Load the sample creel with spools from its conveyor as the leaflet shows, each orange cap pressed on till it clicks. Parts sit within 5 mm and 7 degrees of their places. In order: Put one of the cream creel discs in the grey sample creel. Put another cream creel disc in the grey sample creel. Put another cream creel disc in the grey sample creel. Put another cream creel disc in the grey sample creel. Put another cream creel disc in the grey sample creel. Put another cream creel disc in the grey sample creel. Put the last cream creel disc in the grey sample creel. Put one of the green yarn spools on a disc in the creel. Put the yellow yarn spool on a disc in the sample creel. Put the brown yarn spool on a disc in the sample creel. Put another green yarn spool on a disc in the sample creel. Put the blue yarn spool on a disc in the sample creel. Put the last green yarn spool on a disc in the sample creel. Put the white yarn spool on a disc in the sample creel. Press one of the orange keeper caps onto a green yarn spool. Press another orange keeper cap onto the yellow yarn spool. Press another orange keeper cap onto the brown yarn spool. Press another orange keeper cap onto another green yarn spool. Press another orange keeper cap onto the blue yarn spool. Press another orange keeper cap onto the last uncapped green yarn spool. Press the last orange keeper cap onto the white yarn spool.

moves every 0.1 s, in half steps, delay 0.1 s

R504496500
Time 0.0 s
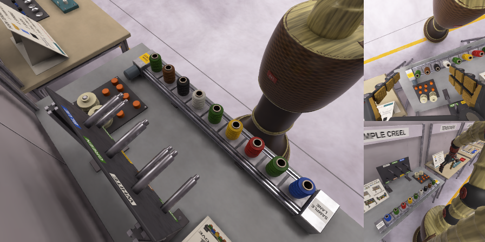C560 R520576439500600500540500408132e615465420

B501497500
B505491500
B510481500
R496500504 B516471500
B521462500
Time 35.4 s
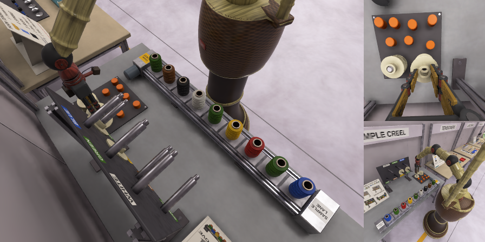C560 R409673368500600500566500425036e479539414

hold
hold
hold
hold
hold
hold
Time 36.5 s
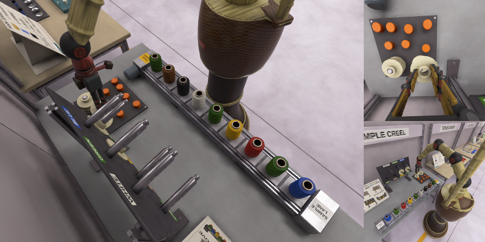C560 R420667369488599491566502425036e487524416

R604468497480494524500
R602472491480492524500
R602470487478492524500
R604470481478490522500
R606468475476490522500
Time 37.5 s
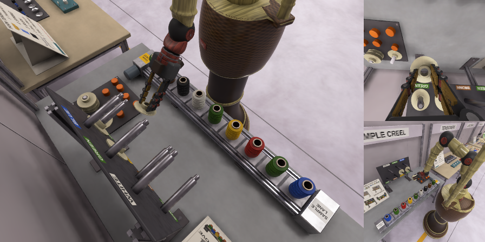C560 R472652357450574454573506432036e523501416

R581462437478498528500
R577460431476498526500
R571460425474500526500
R565458419472502524500
R561458415470504522500
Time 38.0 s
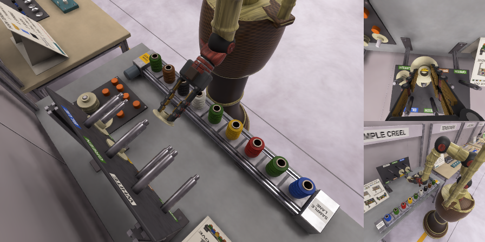C560 R491642340435550442571510430036e542505404

R555458411468504520500
R549460413468506518500
R537464424474506514500
R527470444480504510500
R514480472488502506500
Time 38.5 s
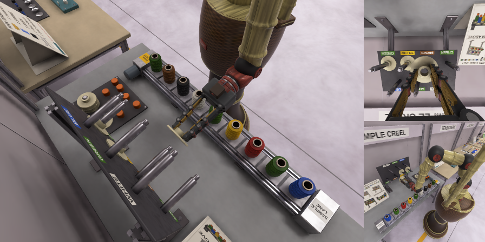C560 R503633318426524437566502425036e557515393

R506490494494500502500
hold
hold
hold
hold
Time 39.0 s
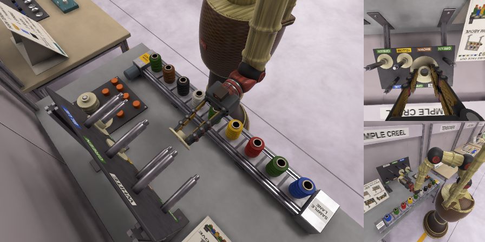C560 R504632316426521436566500424036e559517391

hold
R500496500
hold
hold
hold
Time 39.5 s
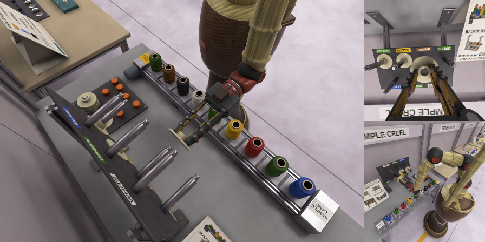C560 R504632316426521436566500424036e559517391

R486500490
R470504478
R464506474
R468504476
R474502480
R474500480
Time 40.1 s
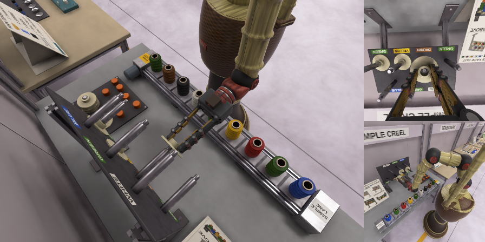C560 R498634310426521436565500424036e555520389

R466504474
R454508464
R444512455
R443514451
R443512451
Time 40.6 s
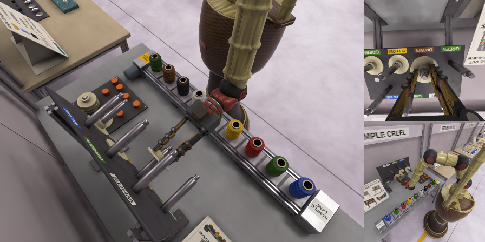C560 R488636301426520436565500424036e548525386

R446510457
R462506468
R476502482500498500516
R492498494
hold
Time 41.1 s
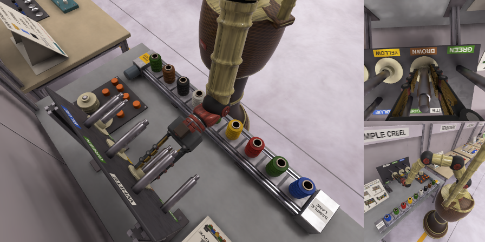C560 R476640291426521436565500424036e541532382

hold
hold
hold
hold
hold
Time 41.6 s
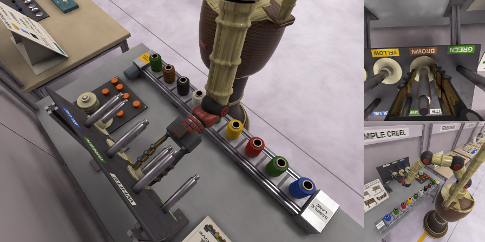C560 R475640290426521436566500425051e541532382

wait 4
R500494504
hold
hold
R502496504
R502496504
hold
R514492514
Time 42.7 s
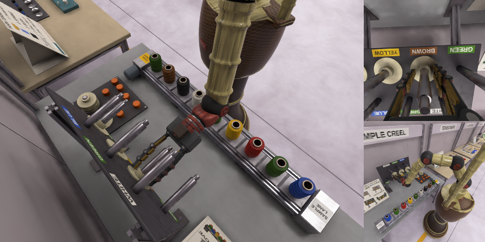C560 R475640291426521436566500425052e540532382

R534486532
R559478553
R575476567
R583474575
R583474577
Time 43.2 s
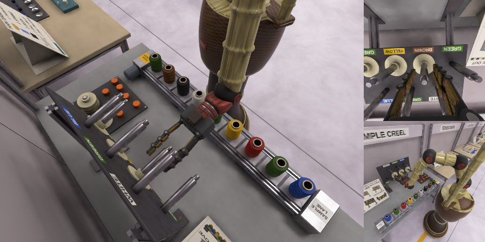C560 R488636301427521435566500425052e546526386

R565484581504500498506
R535504590516496492500
R499522598524494488500
R469534600530494484500
R451544598530496482500
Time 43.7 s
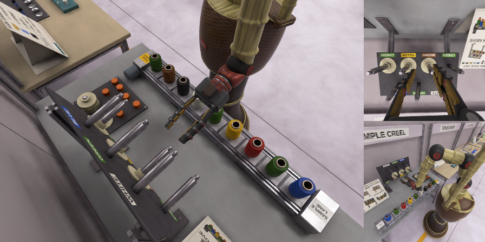C560 R498637323430532436569505428053e552514394

R443546591530496480500
R443548587528498478500
R439544583526500476500
R435546581526500474500
R431546577524502472500
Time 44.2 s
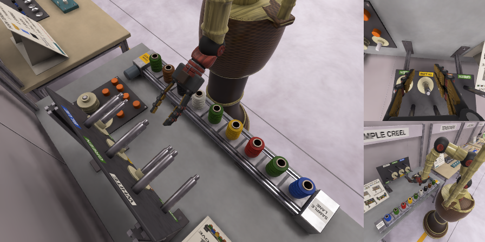C560 R482649344441559445572509432058e537507405

R427548575522502472500
R425548571520504472500
R421546565518504470500
R419546559518506470500
R413544555520510472500
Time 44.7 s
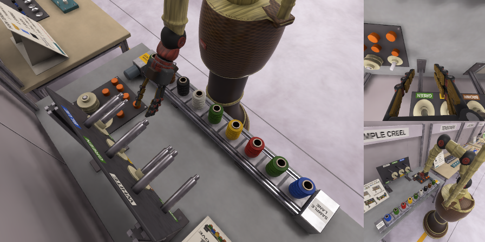C560 R463663362458581459573503432058e517507415

R409544549524512476500
R406542541524512478500
R404542533522510476500
R402540523522508476500
R398538517520508474500
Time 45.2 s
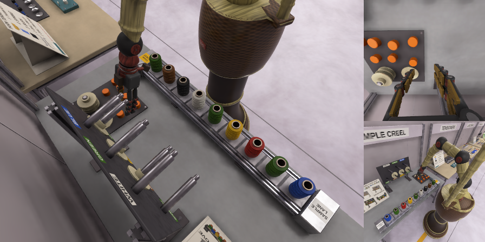C560 R439675371475595480567502426058e500516418

R398536507520506476500
R400532491518504476500
R410524483516500478500
R428518479514500482500
R452510486510500488500
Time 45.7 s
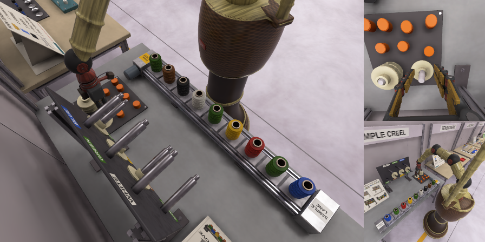C560 R414684370497600497566500425058e482538415

R480502494
hold
hold
hold
hold
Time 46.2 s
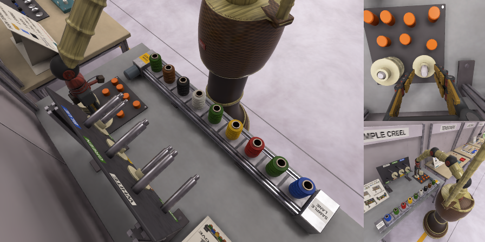C560 R410685368500600500565500424058e478548413

hold
R500498502
R502498502
hold
hold
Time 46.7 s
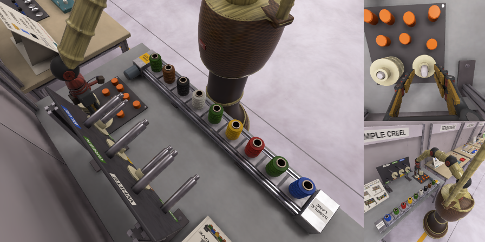C560 R409686368500600500565500424058e478548413

hold
R500516502
R500536502
R502546502
R500534502
R502516502
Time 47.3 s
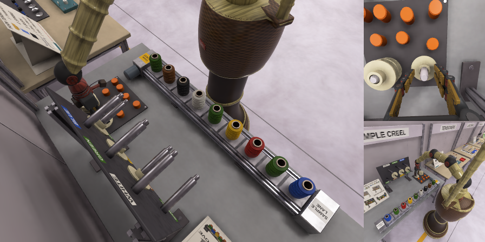C560 R409692368500600500565500424058e477554412

hold
hold
R502494504498500500464
hold
hold
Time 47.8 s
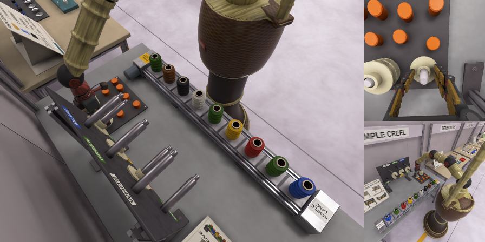C560 R409694368500600500565500424058e477555412

hold
R502496502
hold
hold
hold
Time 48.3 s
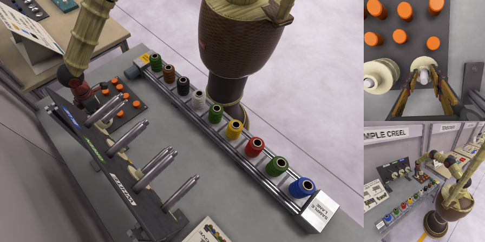C560 R409695368500600500565500424037e477555412

R502492502
R502470504
R502444504
R500422502
R502418504
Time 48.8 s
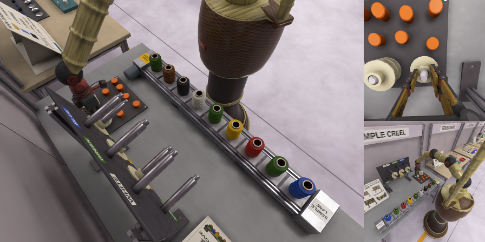C560 R409690368500600499565500424036e477551413

R502424502
R502438502
R502464502
hold
R500496504
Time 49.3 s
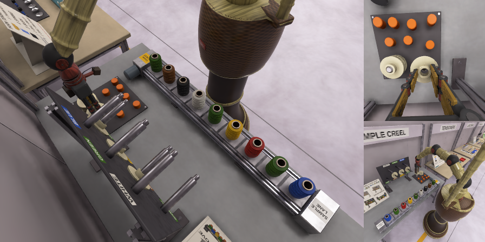C560 R410674368500600499565500424036e480539414

hold
hold
hold
hold
R502494502
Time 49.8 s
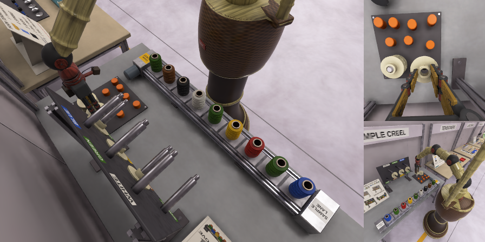C560 R409674368500600499565500424036e480539415

hold
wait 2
R524478504496500506500
R550460505492498514500
R580452501488496520500
R602458499486496520500
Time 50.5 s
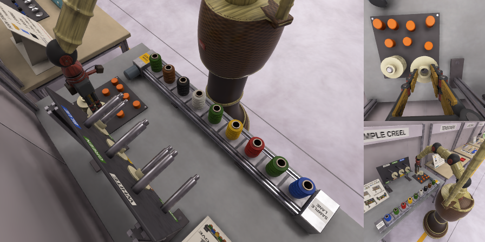C560 R413671368495600497566500425036e484531416

R608466493484494520500
R606470487482492520500
R604474481482492518500
R604474477482492518500
R602472471480490518500
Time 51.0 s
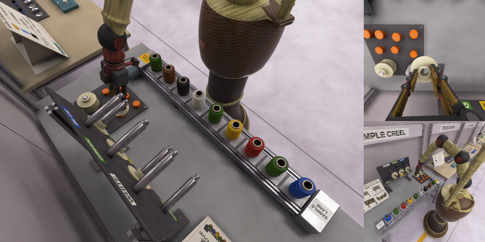C560 R440662365477596481569502428036e503510418

R604472467480488518500
R602472463478486516500
R604472455478486516500
R603472449480488518500
R599472445482490522500
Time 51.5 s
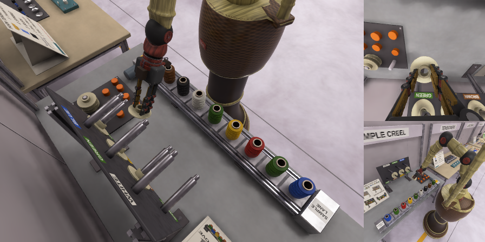C560 R465656356466586462576501435036e519502417

R593470443482494526500
R589470441482496526500
R583468437482498526500
R581468433482500524500
R577466429480500524500
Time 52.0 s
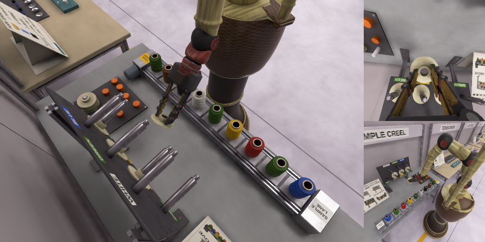C560 R489649341451569448578509438036e538502409

R575464425478502522500
R571466423476504520500
R569466421474506520500
R565464417474506518500
R561462415472506518500
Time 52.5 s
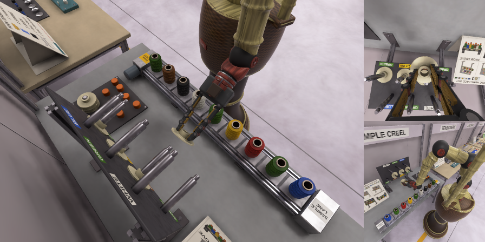C560 R507641321437548439574510433036e556509397

R555462413472508516500
R551464415472510514500
R543468424476508510500
R533476444480506506500
R516484472
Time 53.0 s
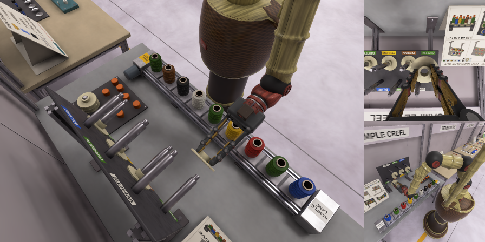C560 R521633299427525436567503426036e570520387

R504490494
hold
hold
hold
hold
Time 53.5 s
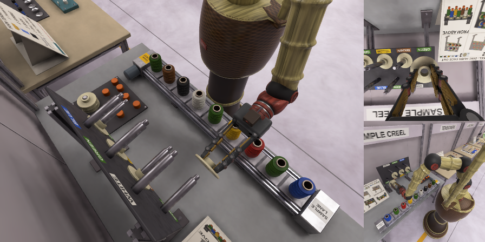C560 R523632295427521435566500425036e571522386

R502496502498500502500
R502498500
hold
hold
hold
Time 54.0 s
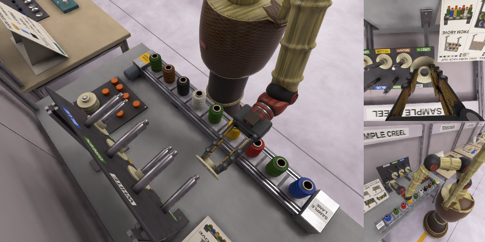C560 R523632295426520435566500425036e572523385

R484498490
R470502478
R462504472
R468506476
R474502480
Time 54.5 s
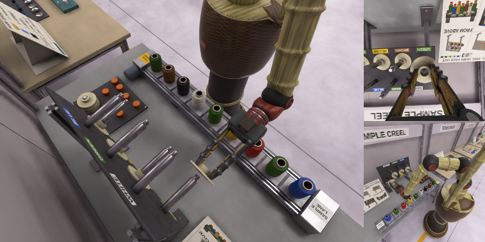C560 R518633291426520436566500425036e568525383

R474502480500500500500
R466504474
R456506464
R446512455
R440512451
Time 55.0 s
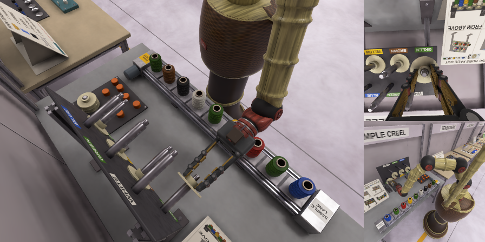C560 R509635283426520436566500424036e563530380

R441512451
R446510455
R462506468
R478502482500500500516
R492498494
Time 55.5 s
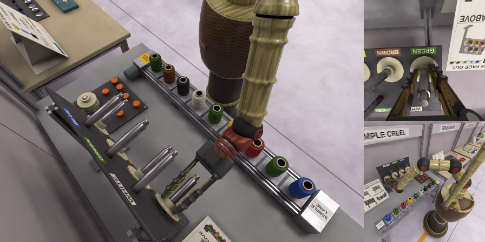C560 R495640270426520436566500424036e554538375

hold
hold
hold
hold
hold
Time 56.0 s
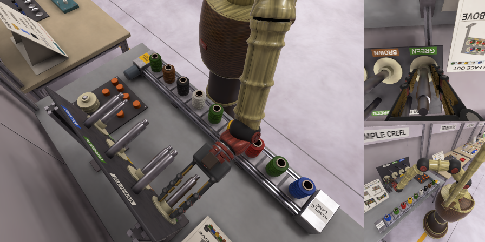C560 R494640269426520436565500424043e554539375

hold
hold
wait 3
R500494506
hold
hold
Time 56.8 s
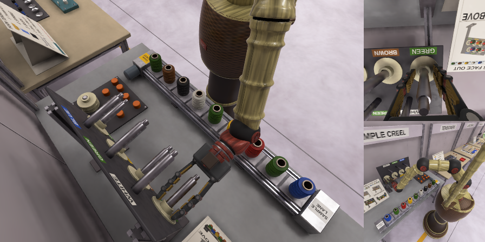C560 R494640270426520436565500424052e554539375

R502494504
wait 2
R524490522
R548482545
R571476565
R581472573
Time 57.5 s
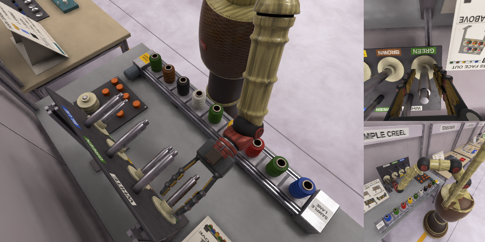C560 R498639273426521436566500425052e556536376

R585474577
R579476577500500500506
R545486586508496498500
R509500598518494496500
R471512604524492492500
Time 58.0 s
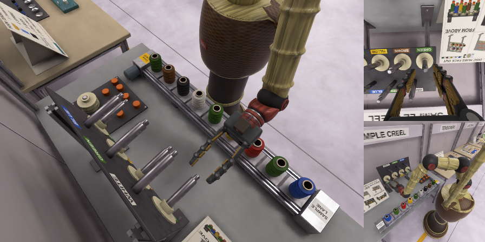C560 R517633292427522435567501426052e567523384

R451518604526494490500
R439522599526494490500
R439522595526496490500
R437524595526496488500
R435524593524498486500
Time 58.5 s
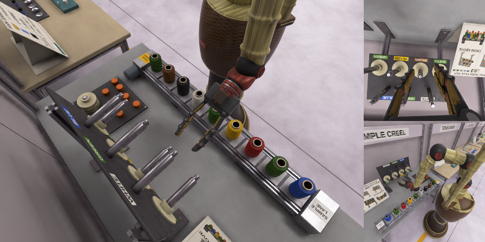C560 R505639317434541437572511432058e556511396

R433524593522500484500
R431524589520500482500
R429522587520500480500
R427524587520502480500
R425522585518502480500
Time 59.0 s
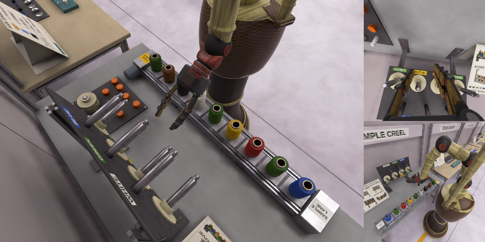C560 R487646339443562446576514436058e540503407

R425524583516502480500
R423524579514504478500
R423524579514506478500
R419524577514508478500
R417524575514510480500
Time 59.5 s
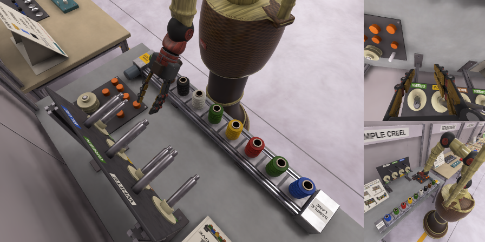C560 R468653359455578457576508436058e523501419

R415524571516512482500
R415524567518512484500
R425520557516512486500
R437516547512510488500
R446512539510508490500
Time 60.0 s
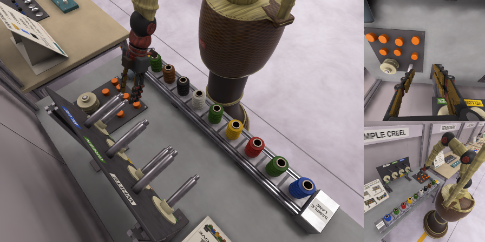C560 R446660376465590472572506430058e508504425

R452506531508506492500
R462504526506504494500
R470502520504502496500
R476504520504504496500
R476504518502504496500
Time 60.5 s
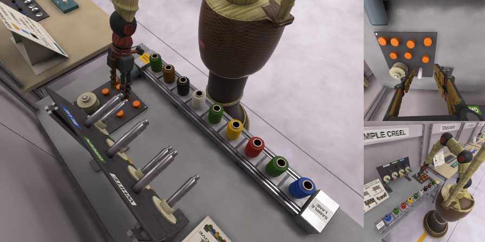C560 R435663383471593480569506427058e500507426

R478504518502502496500
R476502516502502496500
R478504516504502494500
R456510522508504492500
R424518531510506486500
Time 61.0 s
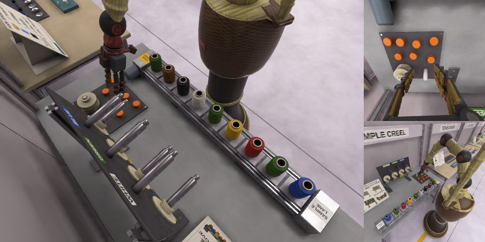C560 R429665386474595483567505426058e495510428

R400524535512506482500
R392526531512504480500
R392524519512502480500
R394522507512502480500
R410516497510500484500
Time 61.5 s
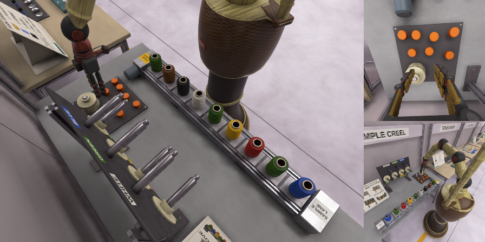C560 R405671392490599494565502424058e479527429

R430512491506498488500
R458504494502498494500
R484498498500500498500
hold
R504494502500500502500
